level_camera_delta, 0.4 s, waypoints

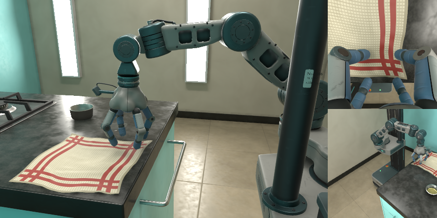R -104 342 737, -3 100 1, 84 2 54, 75, tips 0 -47 157, 47 0 158, 0 47 158, -47 0 158. Camera 1243, 0 33 95, 100 0 0

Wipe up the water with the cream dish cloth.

R498524500499500496501t500500500i500500500m500500500r500500500
